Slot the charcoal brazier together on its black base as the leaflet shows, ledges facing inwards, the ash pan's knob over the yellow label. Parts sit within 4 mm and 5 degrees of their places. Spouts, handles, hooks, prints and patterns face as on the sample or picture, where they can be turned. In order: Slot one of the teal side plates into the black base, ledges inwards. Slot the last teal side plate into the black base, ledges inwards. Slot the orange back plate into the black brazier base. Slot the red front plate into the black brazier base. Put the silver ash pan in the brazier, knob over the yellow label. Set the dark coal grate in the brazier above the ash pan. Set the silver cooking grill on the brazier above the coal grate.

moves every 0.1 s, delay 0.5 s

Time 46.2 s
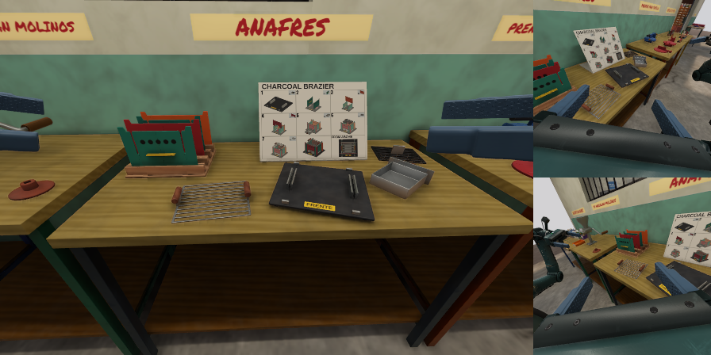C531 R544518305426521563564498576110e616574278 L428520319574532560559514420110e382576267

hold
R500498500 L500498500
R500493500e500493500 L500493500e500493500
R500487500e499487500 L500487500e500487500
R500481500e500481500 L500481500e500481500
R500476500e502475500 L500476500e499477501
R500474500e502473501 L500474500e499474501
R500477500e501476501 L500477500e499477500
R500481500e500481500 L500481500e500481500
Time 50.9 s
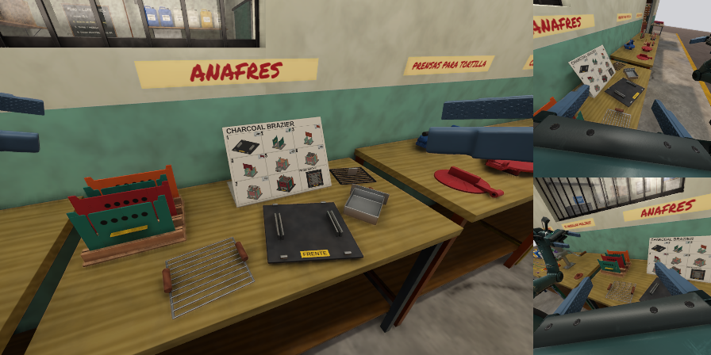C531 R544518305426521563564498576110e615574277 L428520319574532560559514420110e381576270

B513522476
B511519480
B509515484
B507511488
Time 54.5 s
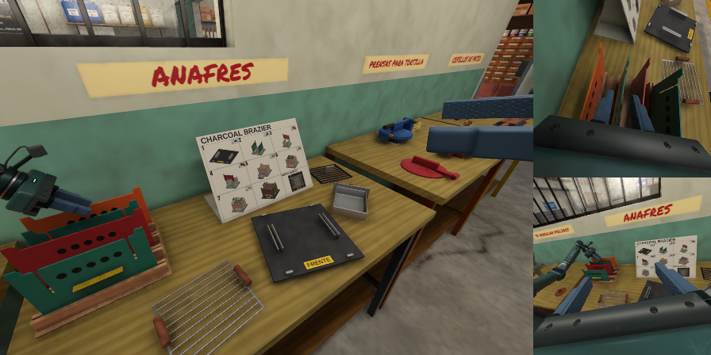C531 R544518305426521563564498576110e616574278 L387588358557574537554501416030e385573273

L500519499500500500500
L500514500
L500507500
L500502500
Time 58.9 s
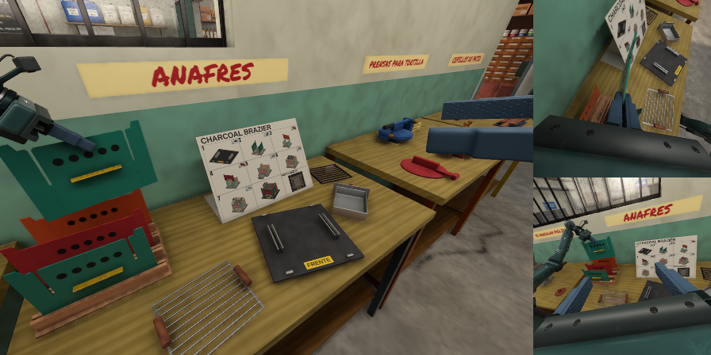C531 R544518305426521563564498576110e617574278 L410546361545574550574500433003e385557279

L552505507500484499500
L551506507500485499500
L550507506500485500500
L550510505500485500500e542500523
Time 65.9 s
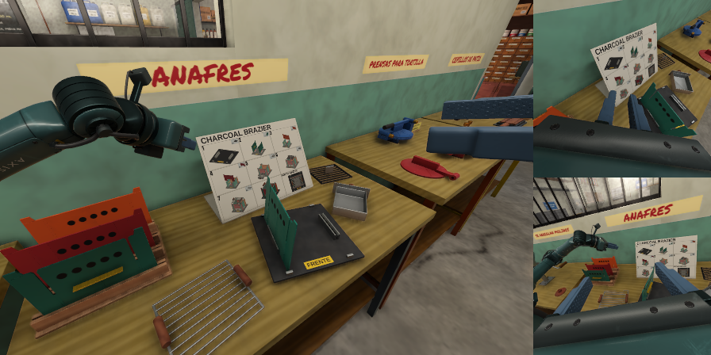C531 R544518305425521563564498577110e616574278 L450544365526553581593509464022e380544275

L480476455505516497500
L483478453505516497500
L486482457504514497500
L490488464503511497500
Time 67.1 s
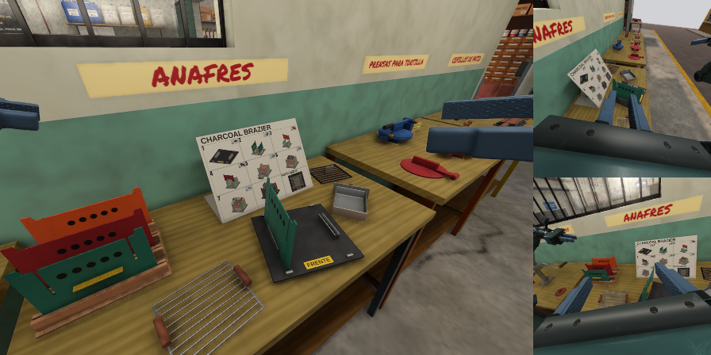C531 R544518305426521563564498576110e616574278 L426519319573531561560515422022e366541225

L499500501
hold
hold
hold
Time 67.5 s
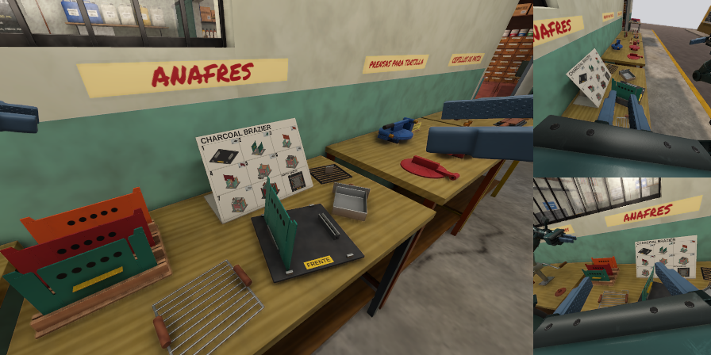C531 R544518305426521563564498576110e617574278 L426519319573531561560514421022e366541225

B500501504
B499503515
B499505529
B498507543
B498509555
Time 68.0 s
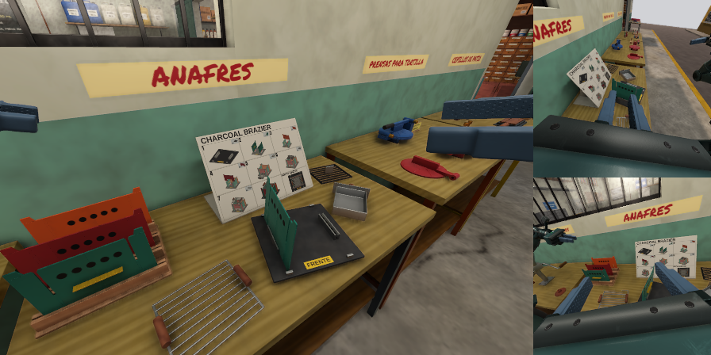C531 R544518305426521563564498576110e617574278 L426519320573531561560514421022e366541226

B497511564
B497512569
B496512572
B496512572
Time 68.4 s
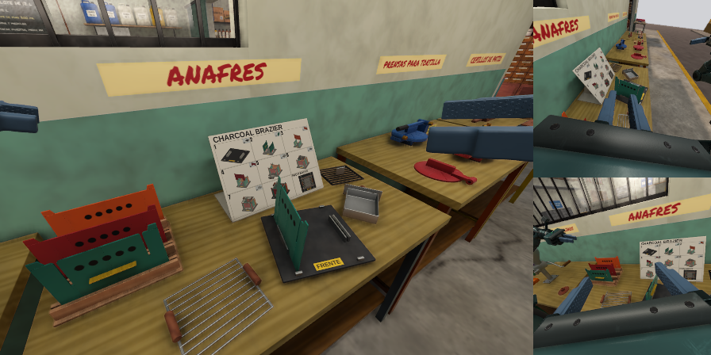C531 R544518305425521563564498576110e616574278 L426519320573531561560514421022e366541226

B497511568
B498510561
B498508551
B498506539
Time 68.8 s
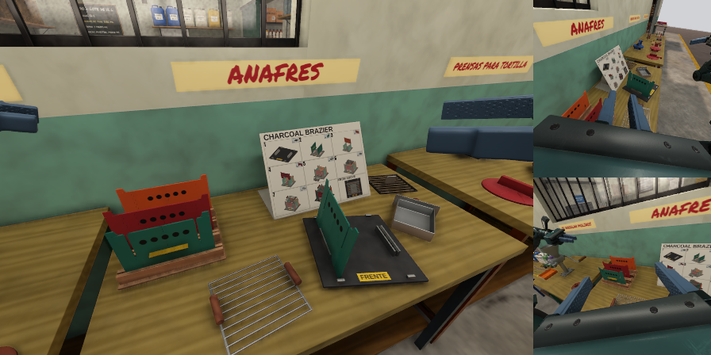C531 R544518305425521563564498576110e617574278 L426519320573531561560514421022e366541225

B499504525
B500502511
hold
hold
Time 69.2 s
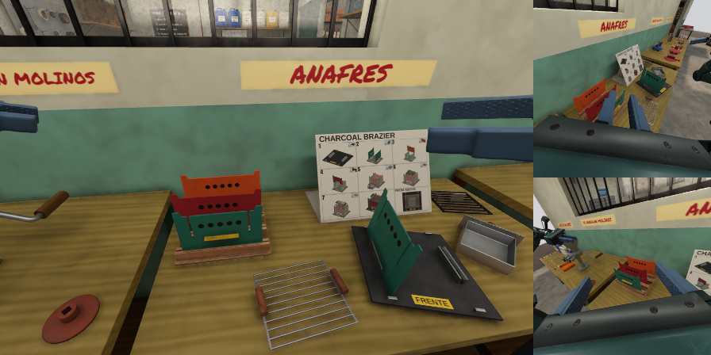C531 R544518305426521563564498576110e617574278 L426519320573531561560514421022e366541225

hold
hold
hold
R499507513499498498460
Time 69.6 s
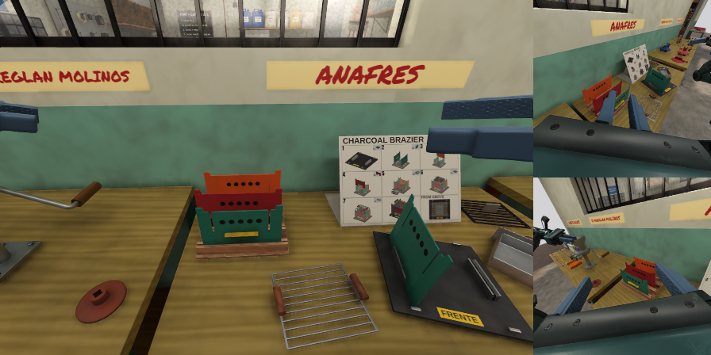C531 R544518305426521563564498576110e617574278 L426519320573531561560514421022e366541225

R498515528497495497460
R495522539496493496460
R493526543496492494460
R491528544496491493460
R488530543496491493460e484507513
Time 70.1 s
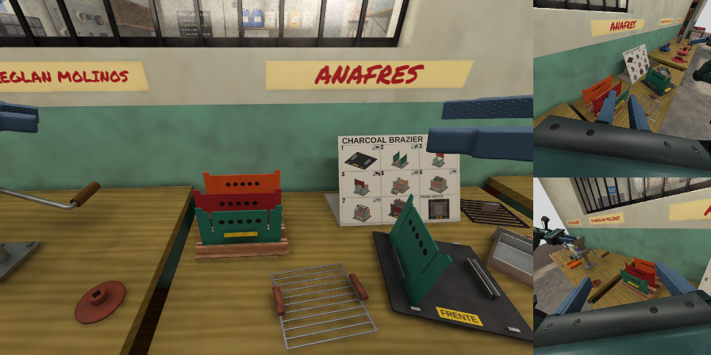C531 R544518305425521563564498577109e616575278 L426519320573531561560514421022e366541226

R484531542496491493461
R481531540496490493500
R478532537496490492500
R475533535496490492500
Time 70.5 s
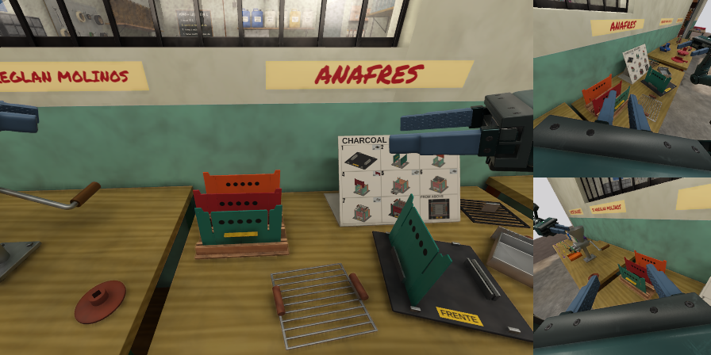C531 R542528322421531552555498584073e611580280 L426519320573531561560514421022e366541226

R471533532497490492500
R468533528498490491500
R465533524498490491500
R462532521498490491500e467496520
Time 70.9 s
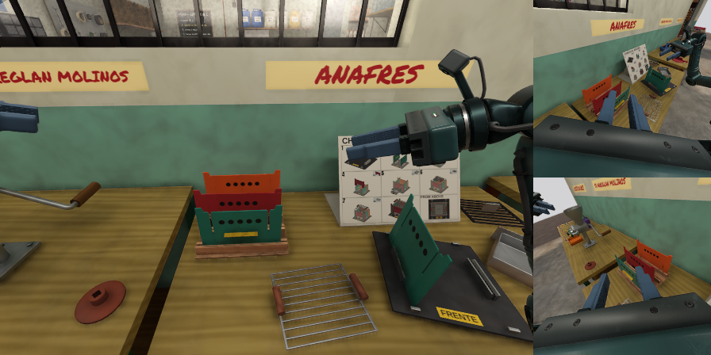C531 R535542340418542537541499591037e603581288 L426519320573531561560514421022e366541226

R460532518498490492500
R458532514499490492500
R458531511499491492500
R457530508500492492500
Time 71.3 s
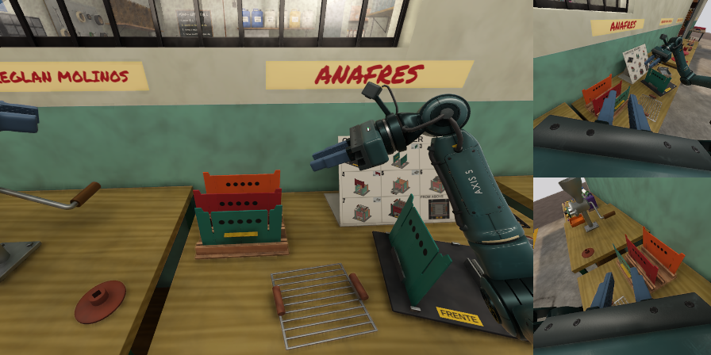C531 R521556353419555522526499597030e592579297 L426519320573531561560514421022e366541226

R456531505500492492500
R458530503500492493500
R465526501500494495500
R474520500500496496500
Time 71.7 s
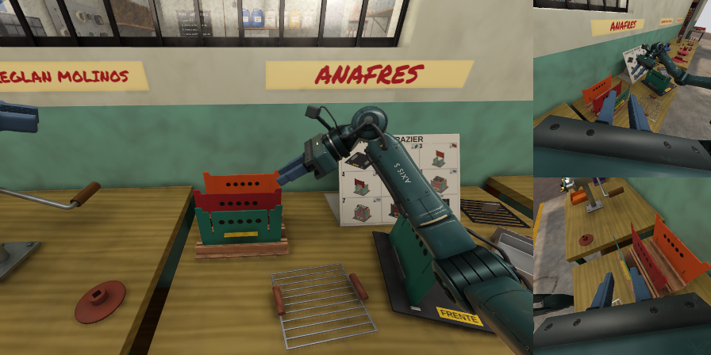C531 R504571360424565508510500600030e577577304 L426519320573531561560514421022e366541226

R486513500
R494507500501499499500
R499503500
hold
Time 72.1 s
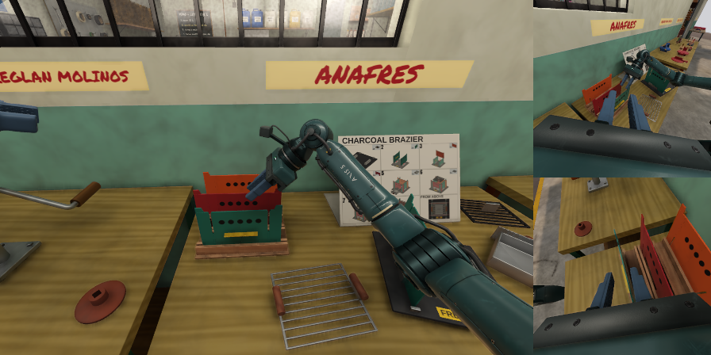C531 R485584363432573498497500600030e562574308 L426519320573531561560514421022e366541226

R500500500
hold
R500501500
R499509500
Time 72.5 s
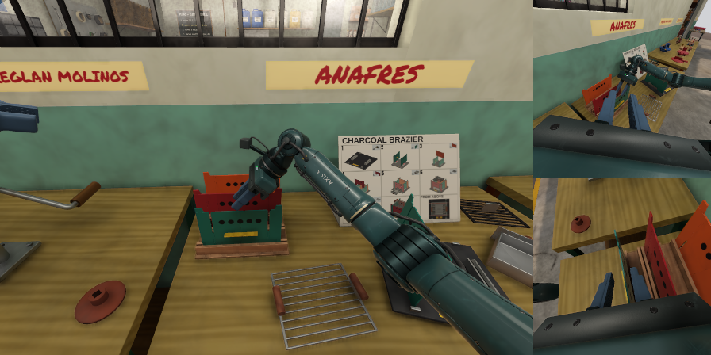C531 R480589363434575496494500600030e559574308 L426519320573531561560514421022e366541226

R498518500
R499522500499500501500e497512495
R500522500
R500518500
R500513500
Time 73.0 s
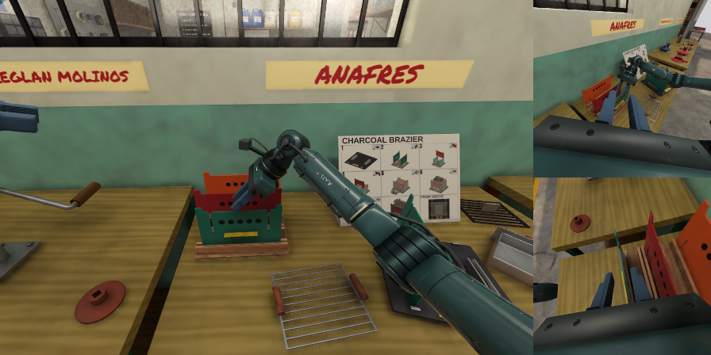C531 R480591363434575497494499600030e559574308 L426519320573531561560514421022e366541226

R500507500
hold
hold
R500500500500500500470
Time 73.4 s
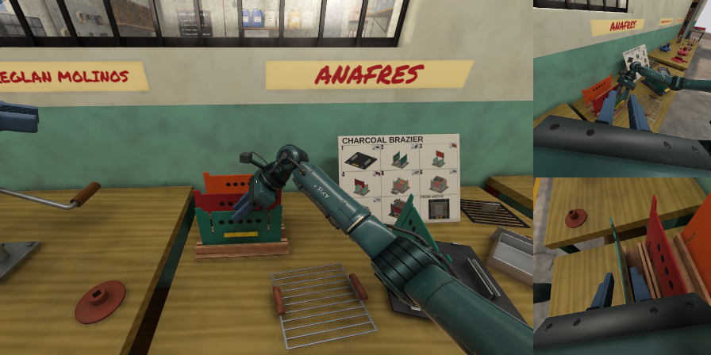C531 R479600363433574496494500600030e558579306 L426519320573531561560514421022e366541226

hold
hold
hold
hold
hold
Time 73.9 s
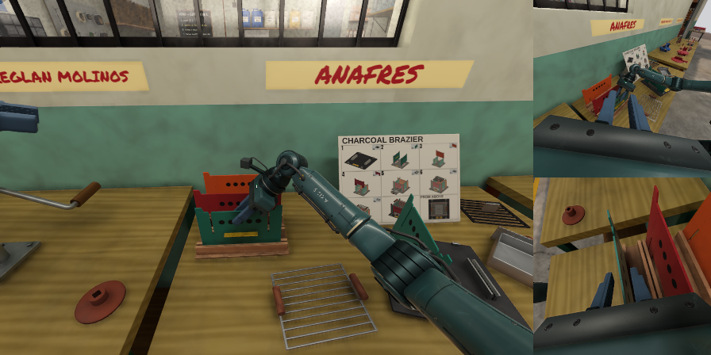C531 R479602363433574496494500600030e558580306 L426519320573531561560514421022e366541226

R500497498
R500487498
R500474498499500500500
R499458498
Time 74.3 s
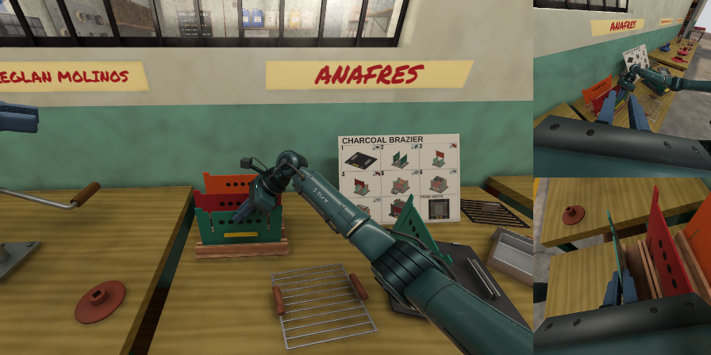C531 R479602363433574496494500600003e559580306 L426519320573531561560514421022e366541226

R499449499
R500446499
R501445500e493473509
R500446500
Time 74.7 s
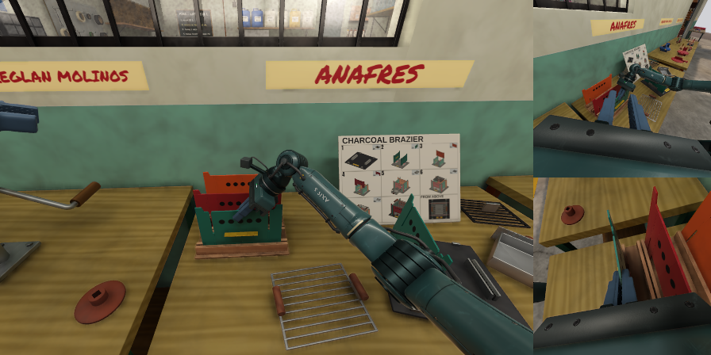C531 R479599363433574497494499600003e559578306 L426519320573531561560514421022e366541225

R499449500
R500458500
R500468500
R501480500
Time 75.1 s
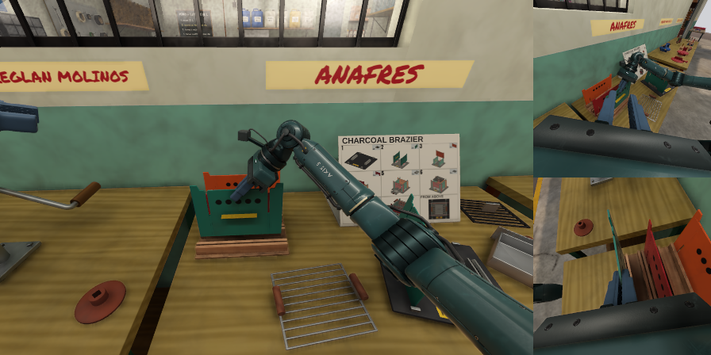C531 R479578363434575496494500600003e557567311 L426519320573531561560514421022e366541225

R501489500
R501495500
hold
hold
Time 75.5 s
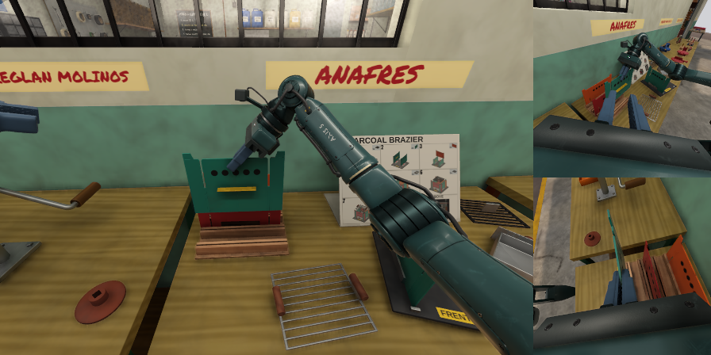C531 R479559363434575496494500600003e554555313 L426519320573531561560514421022e366541225

hold
R507487499500502500500
R516477498500505500500
R532477496501510500500
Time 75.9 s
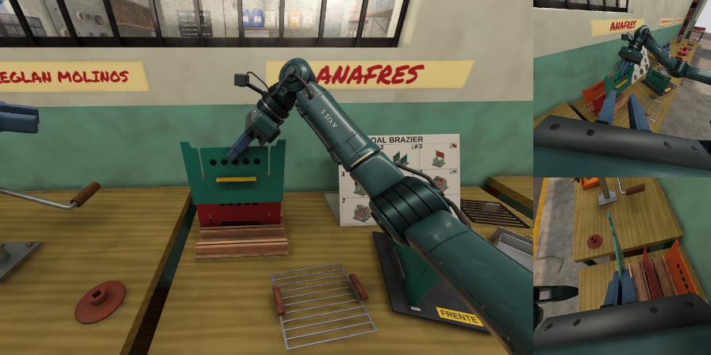C531 R479555363433575496494500600003e554553313 L426519320573531561560514421022e366541225

R546485494500515500500
R553491493500517500500e542519493
R553494493500518501500
R553496493500518500500
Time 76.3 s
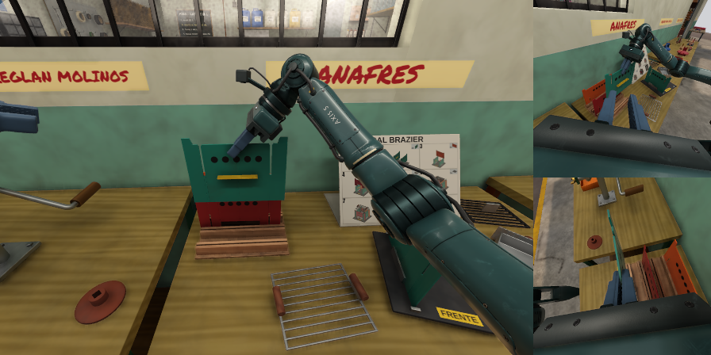C531 R483550362434575499498500600003e557552313 L426519320573531561560514421022e366541225

R554497493499517500500
R555498493500518500500e547504482
R555498493500518500500e547501479
R554498493500517500500
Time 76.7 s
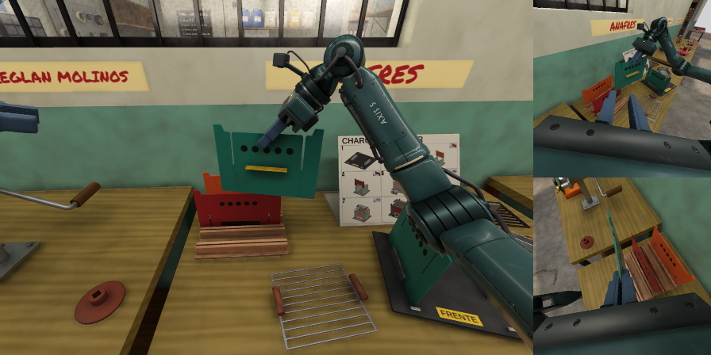C531 R504546360435574516523499597003e574558311 L426519320573531561560514421022e366541225

R555498493500518500500
R555500492500518500500
R555500492500518500500
R555501492500518500500
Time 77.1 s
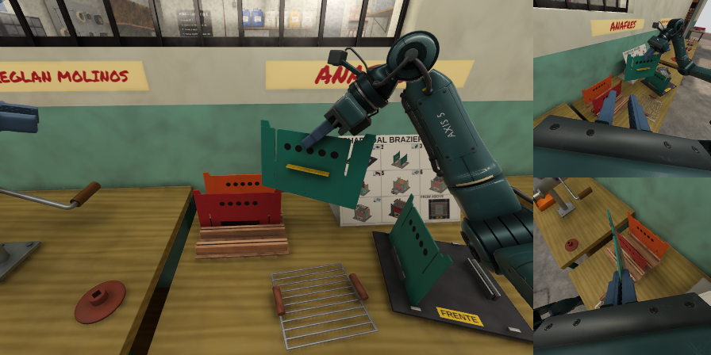C531 R527545357442574533548499588003e593561303 L426519320573531561560514421022e366541226

R554501493500517500500
R554501492499517500500e525501470
R555501492499518500500
R555503492500518500500
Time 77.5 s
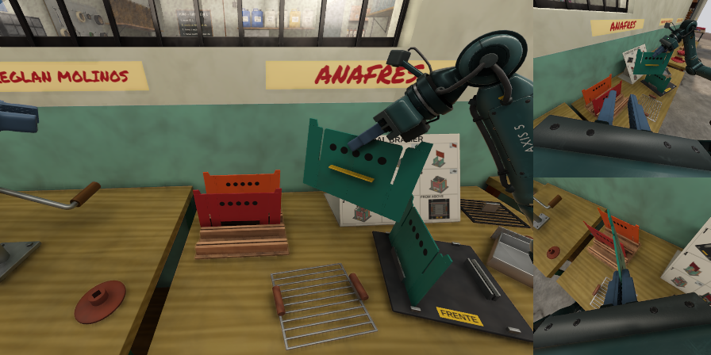C531 R551545353453574548571499571003e610562291 L426519320573531561560514421022e366541225

R555503491500518500500
R556504491500518499500
R555505491500518499500e517492462
R554508491500517500500e513494464
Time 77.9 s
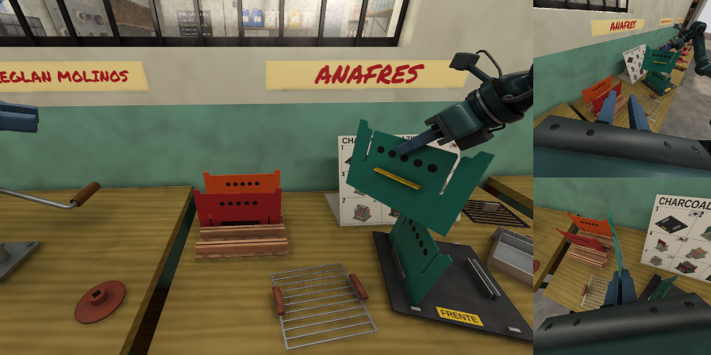C531 R576546350467575558587500549003e621562278 L426519320573531561560514421022e366541226

R554509490500517500500e509500468
R553511490500517500500e503510479
R551515491500517500500e497522490
R549522491500517500500
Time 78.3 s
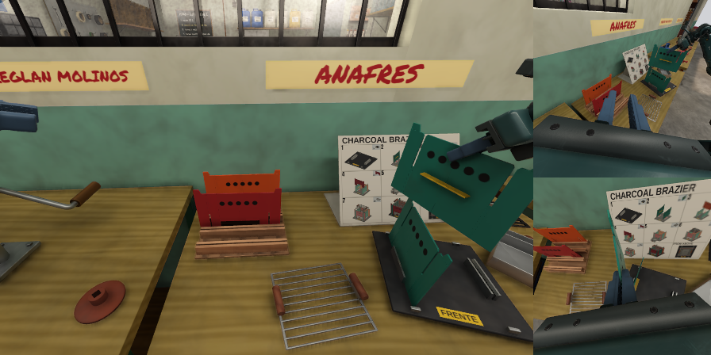C531 R600549347484574565597500524003e630559260 L426519320573531561560514421022e366541226

R546529491499515500500
R536537492499512500500
R526543494500509500500
R516548496500505500500
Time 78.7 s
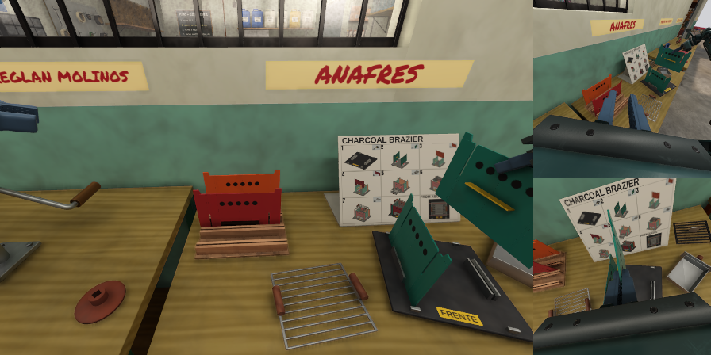C531 R623555343501574567600500499003e632564251 L426519320573531561560514421022e366541226

R508548498500503500500
R502542499
R499530499
R499517499
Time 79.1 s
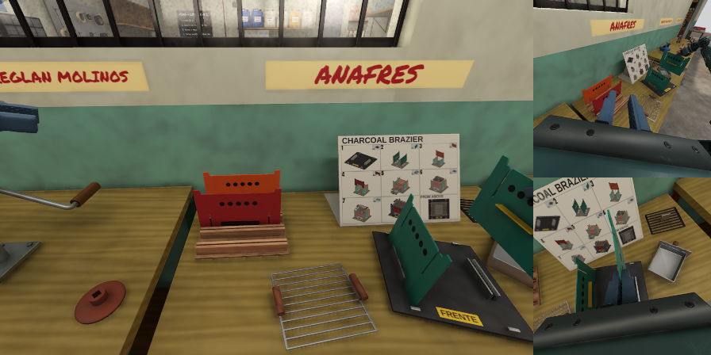C531 R640571340514575565598499480003e627578246 L426519320573531561560514421022e366541225

R499508499
R499502499
hold
hold
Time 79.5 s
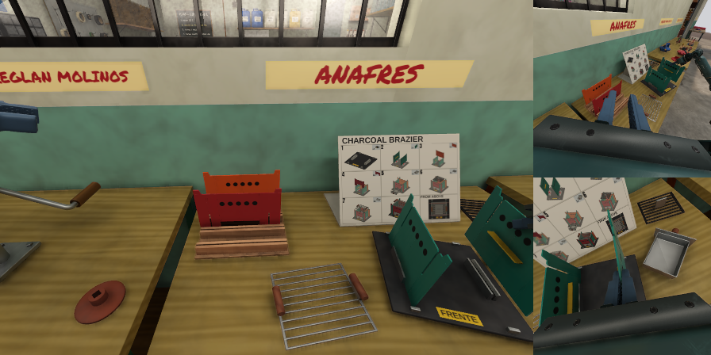C531 R642589339516574565597499477003e622589241 L426519320573531561560514421022e366541225

hold
hold
hold
hold
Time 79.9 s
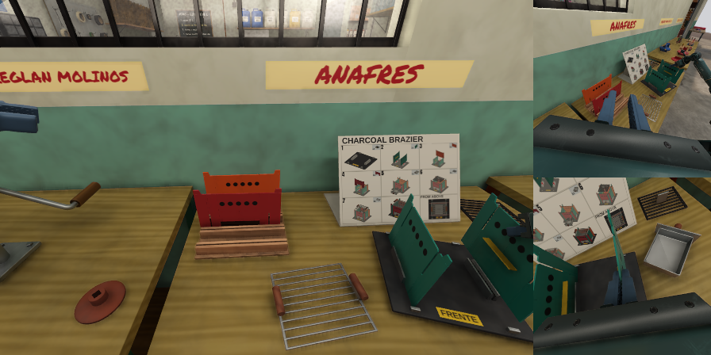C531 R642592339515575565597499477003e621590241 L426519320573531561560514421022e366541225

hold
R500502500
R499507501501500500500
R499509500
R500508500
R501506499500500501500
R501506499500500502500
R501506499501500502500
R502506499501500502500
